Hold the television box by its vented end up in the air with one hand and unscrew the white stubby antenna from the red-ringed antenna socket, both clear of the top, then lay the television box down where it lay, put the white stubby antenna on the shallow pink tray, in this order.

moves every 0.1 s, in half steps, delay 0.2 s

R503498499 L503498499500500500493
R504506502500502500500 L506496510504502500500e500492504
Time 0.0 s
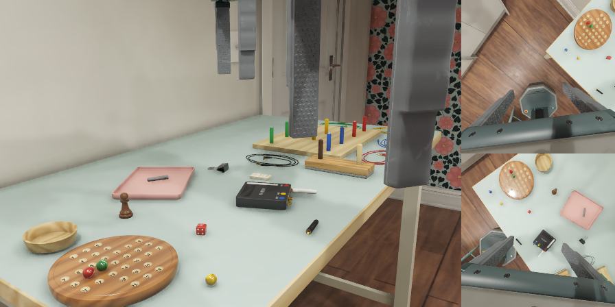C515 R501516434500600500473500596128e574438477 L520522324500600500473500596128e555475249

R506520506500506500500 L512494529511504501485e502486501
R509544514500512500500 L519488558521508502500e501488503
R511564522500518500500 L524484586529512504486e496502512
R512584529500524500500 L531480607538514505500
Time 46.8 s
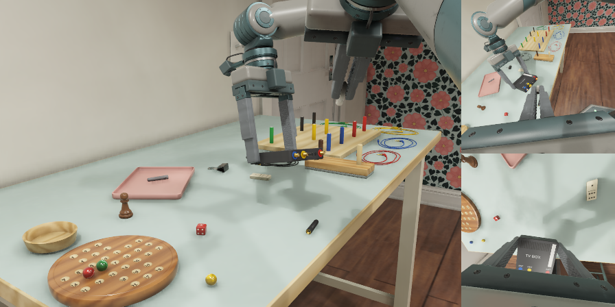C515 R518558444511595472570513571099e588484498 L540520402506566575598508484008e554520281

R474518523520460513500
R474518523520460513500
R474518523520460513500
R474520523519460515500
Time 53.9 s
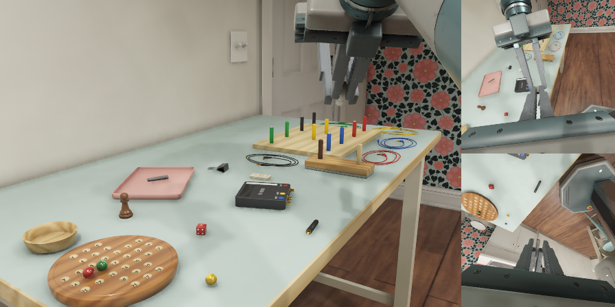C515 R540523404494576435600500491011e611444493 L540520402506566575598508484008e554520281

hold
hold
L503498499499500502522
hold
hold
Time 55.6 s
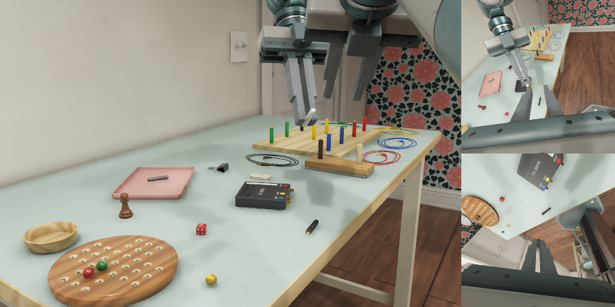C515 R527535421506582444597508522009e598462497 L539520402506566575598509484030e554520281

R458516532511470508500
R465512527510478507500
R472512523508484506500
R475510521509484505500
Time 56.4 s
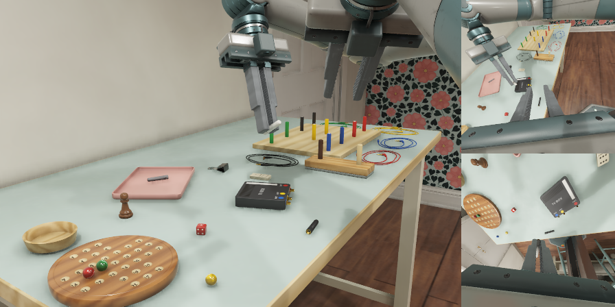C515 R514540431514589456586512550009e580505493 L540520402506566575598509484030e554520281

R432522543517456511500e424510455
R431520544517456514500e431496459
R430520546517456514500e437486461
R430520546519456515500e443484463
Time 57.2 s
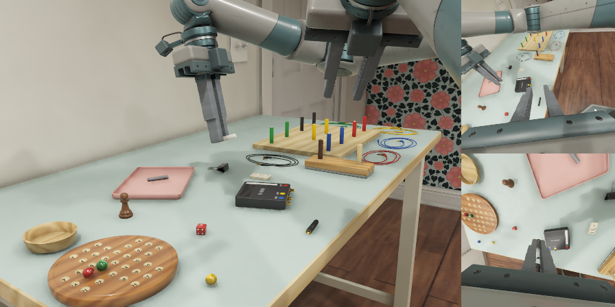C515 R492548444517596478553509584009e561506481 L540520402506566575598509484030e554520282

R426520549519456515500e453486461
R426520549519456515500
R424520548518456517500
R424520548517456516500
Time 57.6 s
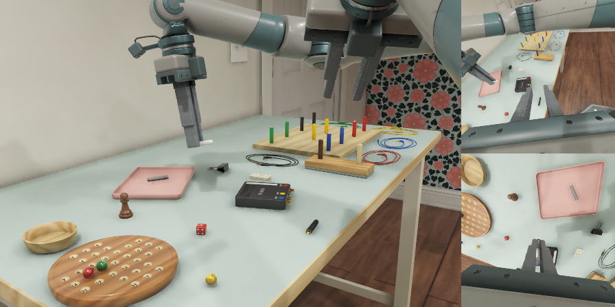C515 R479551452514599491530504595009e553502476 L540520402506566575598509484030e554520281

R424520548519456515500
R423522547519456515500
R423526547519456515500
R434548539516462513500
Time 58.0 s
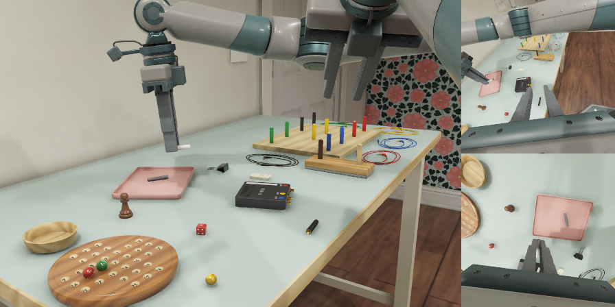C515 R465556461507600505502495600009e545501468 L540520402506566575598509484030e554520281

R448572533512468511500
R468580521509480509500
R484570512
R495544504
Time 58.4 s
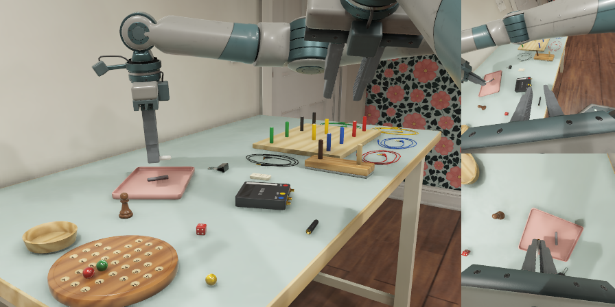C515 R455566467500599513484488598009e541504463 L540520402506566575598509484030e554520281

R502520501
hold
hold
hold
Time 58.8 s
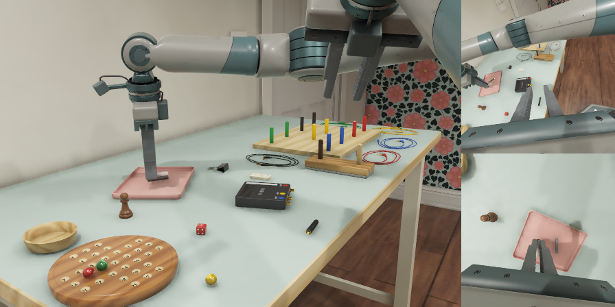C515 R454572468498599514482486597009e541507463 L540520402506566575598509484030e554520281

R503512499
R504524500
R504534500
R504532500
R503522499
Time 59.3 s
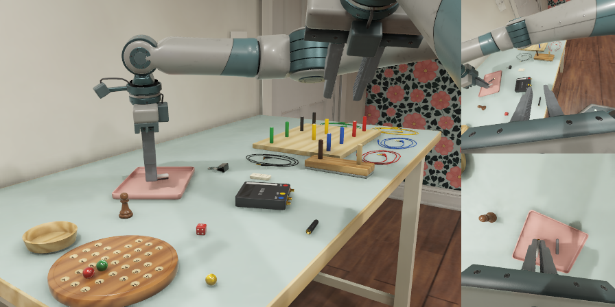C515 R454574468498599513482486597009e542508462 L540520402506566575598509484030e554520281

hold
hold
hold
hold
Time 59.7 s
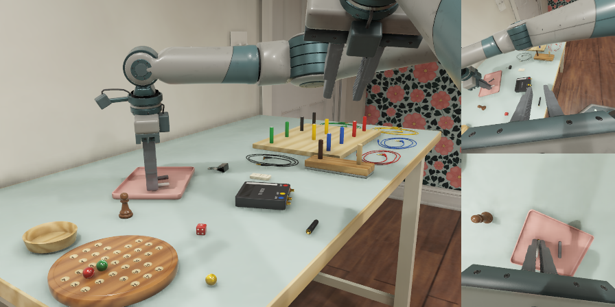C515 R454578468498599513482486597009e542510462 L540520402506566575598509484030e554520281

R503496499500500500510
R504496500500500500508
hold
hold
R504488497500500500503
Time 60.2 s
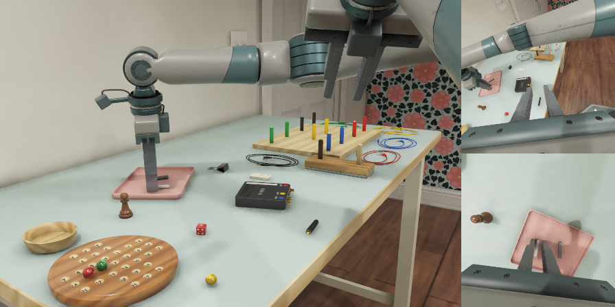C515 R454578468498599513482486597017e542510462 L540520402506566575598509484030e554520281

R504472497
R502446496502500501505
R503420499e495466502
R504402497500500500504e491456500
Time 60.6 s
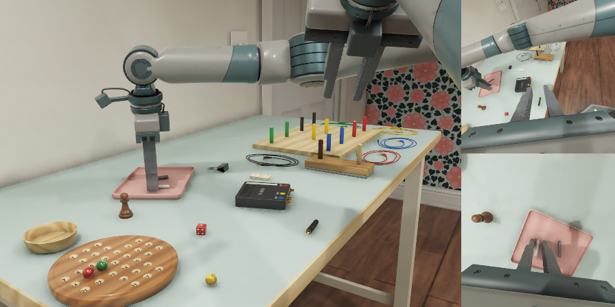C515 R454576468498599513482486597025e542508462 L540520402506566575598509484030e554520281

R505400498e492454498
R504412497
R503434499500500500500
R503458499
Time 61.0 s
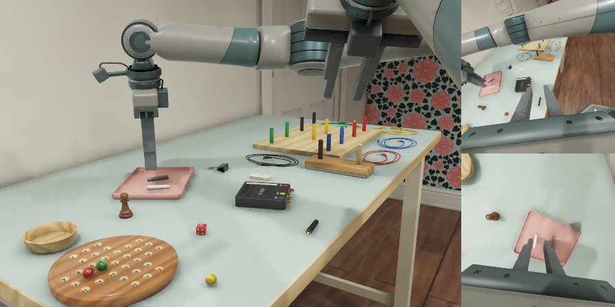C515 R454563468498599514482486597029e541503464 L540520402506566575598509484030e554520281

R504476497
R504488497500500500503
hold
hold
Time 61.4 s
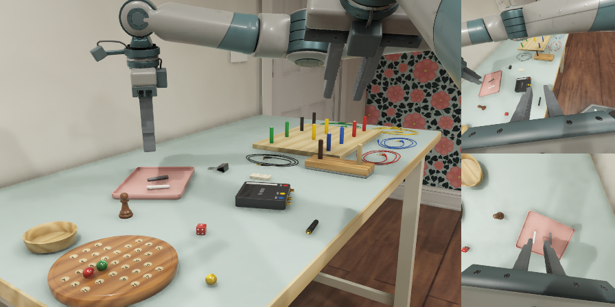C515 R454555468498599514482486597029e541499464 L540520402506566575598509484030e554520281

hold
R503498499
hold
hold
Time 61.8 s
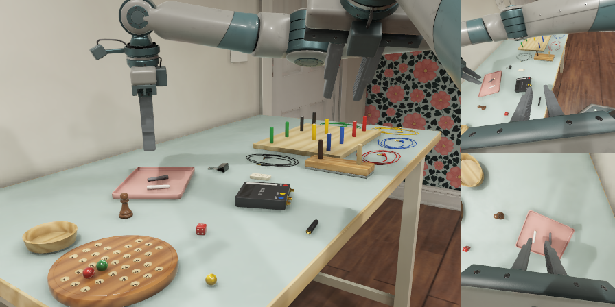C515 R454555468498599513482486597032e541499464 L540520402506566575598509484030e554520281

hold
hold
hold
hold
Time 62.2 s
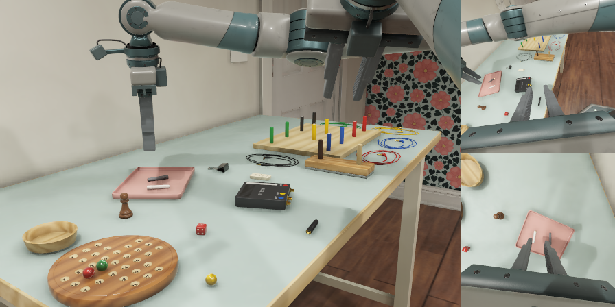C515 R454555468498599513482486597032e541499464 L540520402506566575598509484030e554520281

done
